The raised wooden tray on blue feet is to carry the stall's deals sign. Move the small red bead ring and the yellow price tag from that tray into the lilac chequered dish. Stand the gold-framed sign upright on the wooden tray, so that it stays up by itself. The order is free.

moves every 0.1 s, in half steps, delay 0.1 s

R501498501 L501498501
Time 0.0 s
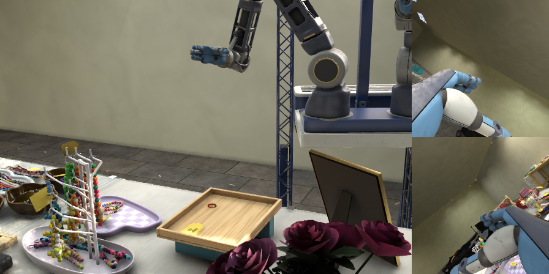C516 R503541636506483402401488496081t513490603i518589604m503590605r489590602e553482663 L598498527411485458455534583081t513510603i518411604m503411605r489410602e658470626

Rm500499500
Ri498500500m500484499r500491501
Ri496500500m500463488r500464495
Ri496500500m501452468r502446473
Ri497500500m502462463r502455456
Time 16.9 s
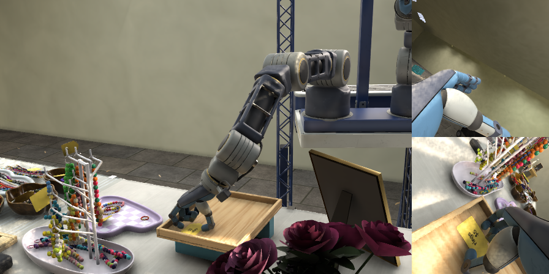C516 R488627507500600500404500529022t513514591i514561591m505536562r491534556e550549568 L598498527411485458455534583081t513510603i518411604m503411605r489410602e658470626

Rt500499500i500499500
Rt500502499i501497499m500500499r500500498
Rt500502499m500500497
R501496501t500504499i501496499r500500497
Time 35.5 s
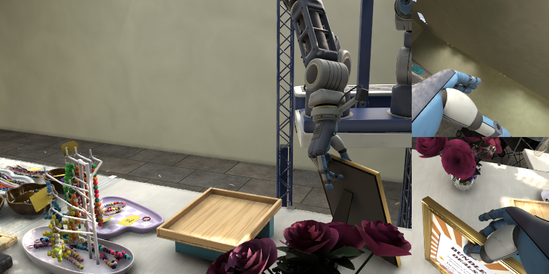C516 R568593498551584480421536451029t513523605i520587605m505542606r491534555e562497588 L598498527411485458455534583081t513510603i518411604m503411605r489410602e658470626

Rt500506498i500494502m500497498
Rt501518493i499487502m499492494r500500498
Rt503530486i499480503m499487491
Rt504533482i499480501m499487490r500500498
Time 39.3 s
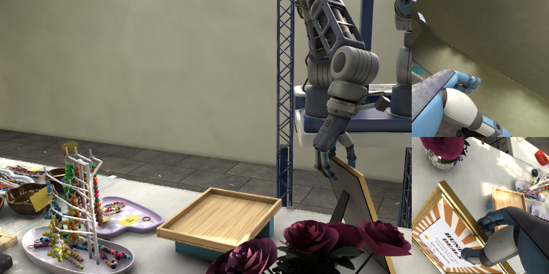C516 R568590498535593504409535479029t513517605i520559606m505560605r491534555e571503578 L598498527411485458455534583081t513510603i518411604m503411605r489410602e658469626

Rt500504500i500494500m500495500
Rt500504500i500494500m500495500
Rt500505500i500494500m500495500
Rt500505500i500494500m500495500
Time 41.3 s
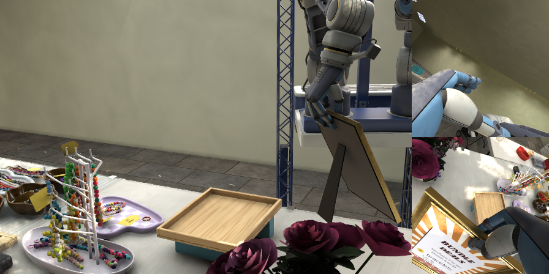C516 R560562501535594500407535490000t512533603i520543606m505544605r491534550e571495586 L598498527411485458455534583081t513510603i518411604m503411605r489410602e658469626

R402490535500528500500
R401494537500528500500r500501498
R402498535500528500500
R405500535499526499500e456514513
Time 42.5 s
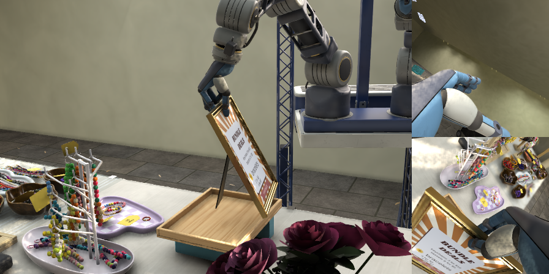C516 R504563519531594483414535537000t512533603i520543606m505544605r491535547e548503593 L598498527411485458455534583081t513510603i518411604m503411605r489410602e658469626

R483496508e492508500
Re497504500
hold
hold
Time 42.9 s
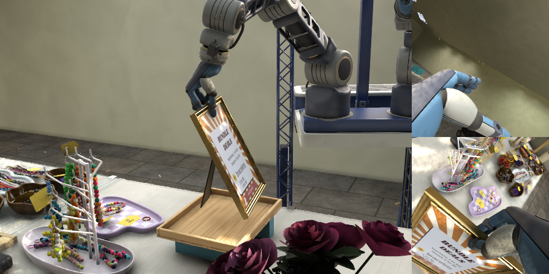C516 R500563520530594482415535540000t512533603i520543606m505544605r491535547e547504593 L598498527411485458455534583081t513510603i518411604m503411605r489410602e658469626

R501502501500504503500
R500508503501508507500
R500512503503510508500
R499512504504510510500
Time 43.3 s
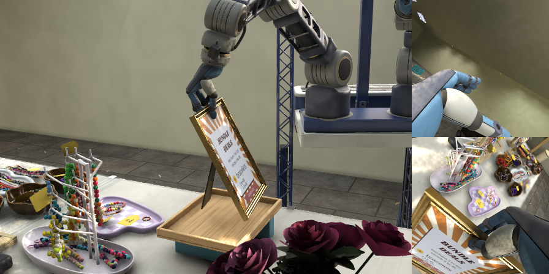C516 R500565520527595482416532543000t512533603i520543606m505544605r491535547e548504592 L598498527411485458455534583081t513510603i518411604m503411605r489410602e658469626

R500516503504510510500
R499518501503508508500
R499524501500506506500
R500526503
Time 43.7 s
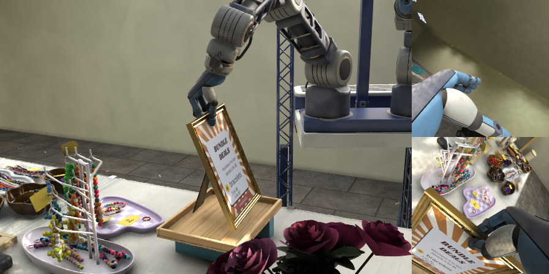C516 R499569520519597483417525549000t512533603i520543606m505544605r491535547e549505590 L598498527411485458455534583081t513510603i518411604m503411605r489410602e658469626

R503522503
R501514504
R500504503
R500500503
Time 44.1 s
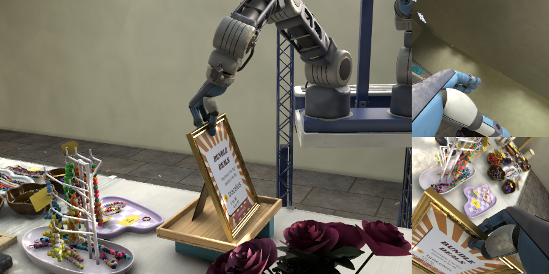C516 R499573520518597482417525550000t512533603i520542606m505544605r491535547e548505590 L598498527411485458455534583081t513510603i518411604m503411605r489410602e658469626

Rt507532481m498481487r500501499
hold
R501502501500500500500t505525487i496485492m499485491
Rt501509497i499495498m499495498r500500501
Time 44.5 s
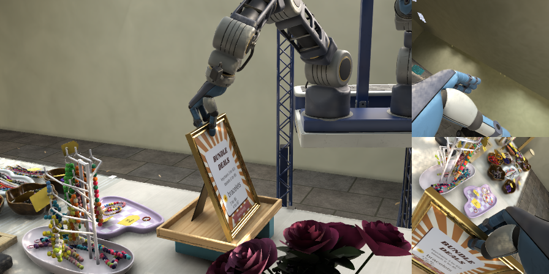C516 R499574520518597482417524550000t512533603i520542606m505544605r491536546e548506590 L598498527411485458455534583081t513510603i518411604m503411605r489410602e658469626

Rt500499500i500501500m500501500r500499501
Rt500497500i500503500m501503500
Rt500496500i500505500m501505500
Rt500483500i500522500m500518500r500499503
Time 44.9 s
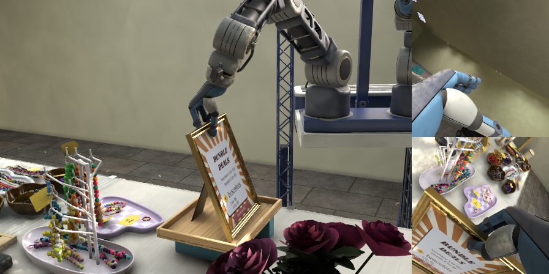C516 R499574520518597482417524550003t512530604i520544606m505546605r491535547e548506590 L598498527411485458455534583081t513510603i518411604m503411605r489410602e658469626

Rt501475500i500525500m500520500r500499505
Rt501483500i500519499m500517500
Rt501493500i500508499r500499504
Rr500500504
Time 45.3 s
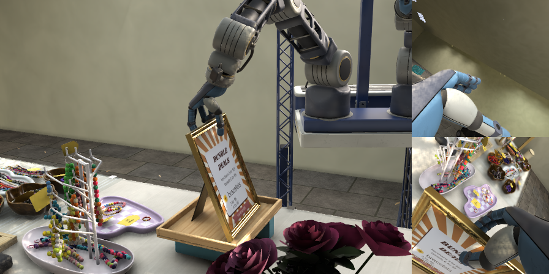C516 R499574520518597483417525550045t513510604i520568605m505566605r491534552e548506590 L598498527411485458455534583081t513510603i518411604m503411605r489410602e658469626

Rr500500505
Rr500500505
Rr500500506
R500500503
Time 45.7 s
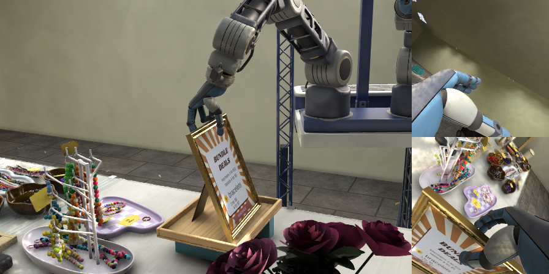C516 R499574520518597483417525550044t513511604i520568605m505567605r491533556e548506589 L598498527411485458455534583081t513510603i518411604m503411605r489410602e658469626

hold
hold
R500496503
R494478506
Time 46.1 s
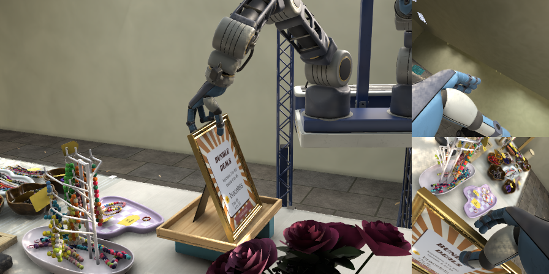C516 R499574520518597483417525550044t513511604i520568605m505567605r491534559e548506590 L598498527411485458455534583081t513510603i518411604m503411605r489410602e658469626

R487458510r500501500
R483442514r500500497
R484436521499498501500r500500496
R500448545492490503500
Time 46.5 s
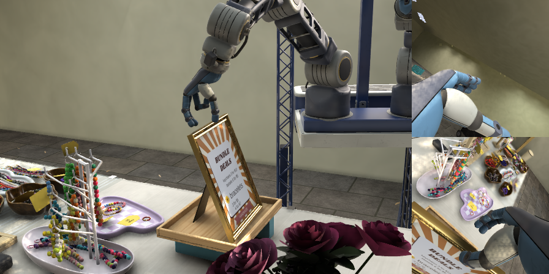C516 R496563523518597482417524550044t513511604i520568605m505567605r491534557e548503592 L598498527411485458455534583081t513510603i518411604m503411605r489410602e658469626

R518464569484484504500
R532474589480480506500
R541480598477478506500
R539484591480480506500
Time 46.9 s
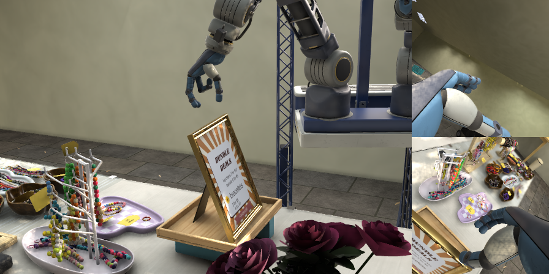C516 R501557540517594471410527534044t513511604i520568605m505567605r491534556e556484614 L598498527411485458455534583081t513510603i518411604m503411605r489410602e658469626

R531490571484484504500
R518494541492490503500
R507498518497496500500
hold
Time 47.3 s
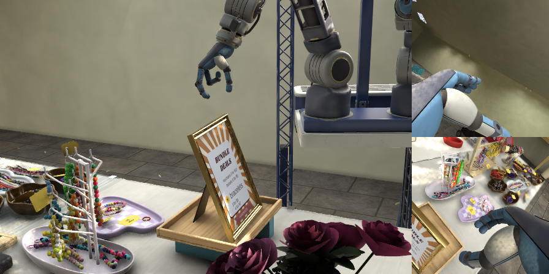C516 R505556549517592466407527525044t513511604i520568605m505567605r491534556e564477625 L598498527411485458455534583081t513510603i518411604m503411605r489410602e658469626

R501498501
hold
hold
hold
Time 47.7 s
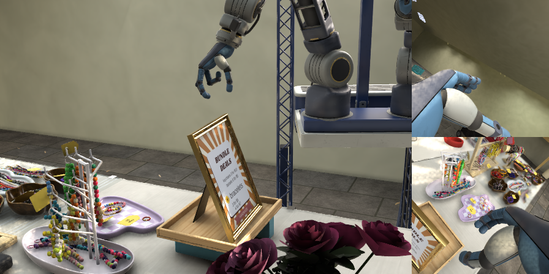C516 R505556549518592466407527525044t513511604i520568605m505567605r491534556e564477625 L598498527411485458455534583081t513510603i518411604m503411605r489410602e658469626

hold
hold
hold
hold
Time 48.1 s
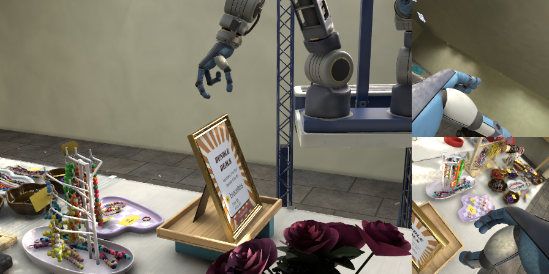C516 R505556549518592466407527525044t513511604i520568605m505567605r491534556e564477625 L598498527411485458455534583081t513510603i518411604m503411605r489410602e658469626

done
